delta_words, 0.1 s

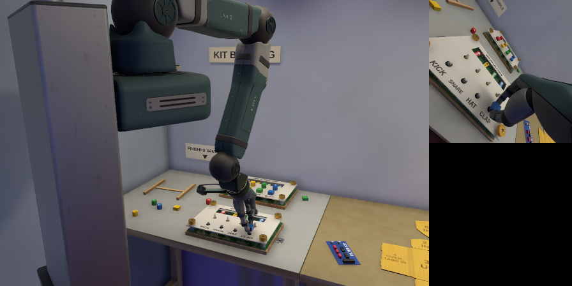R 94 488 907, 18 98 -10, 44 1 90, 7, tips 15 31 124, 16 61 125, 7 45 63. Base. Camera 550, 0 26 97, 100 1 0

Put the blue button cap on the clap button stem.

R down 4 away 1 tipnear 1 ccw 1 tipright 1 close 7t501512497i502489497m500500500
